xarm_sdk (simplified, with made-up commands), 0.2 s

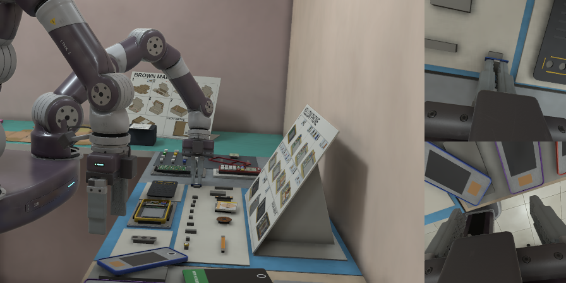R 354 -224 123, 0 0 -100, 0 -100 0, 94. L 372 474 16, 5 -31 -95, -99 -16 0, 8. Base. Camera 694 -1142 455, -17 97 -19, 98 18 5
right.set_servo_cartesian([353.8, -223.8, 122.6, 180.0, 0.1, 0.0])
right.set_gripper_position(850)
left.set_servo_cartesian([371.6, 473.8, 15.9, -179.8, -18.1, -80.6])
left.set_gripper_position(70)
base.move(0.0, 0.0, 0.0)

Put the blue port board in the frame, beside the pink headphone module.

right.set_servo_cartesian([354.2, -223.7, 122.6, 180.0, 0.1, 0.0])
left.set_servo_cartesian([371.9, 474.2, 22.5, -179.8, -18.0, -80.6])
base.move(0.0, -0.1, 0.0)
